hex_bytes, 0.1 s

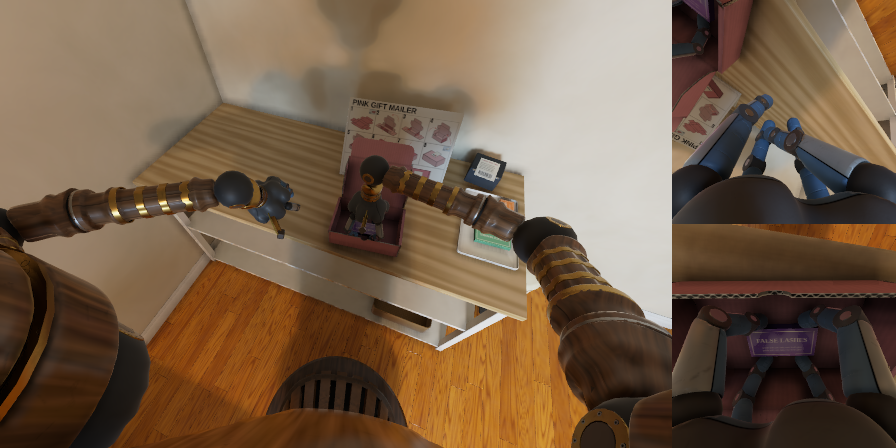R 106 788 531, 0 100 0, -51 0 86, 69, tips 0 -45 178, 44 -4 177, -5 44 177, -45 5 178. L -163 661 536, 21 83 52, -30 56 -77, 0, tips 0 -28 160, 32 -5 189, -1 -36 190, -25 -4 188. Base. Head 8 55. Camera 1608, 0 82 57, 100 0 0

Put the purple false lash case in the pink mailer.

8008008008008008008F28007C680683D80A80781683C8077C07EA806800800800800800800FFF800800800800800800800800800800800800800800800800800
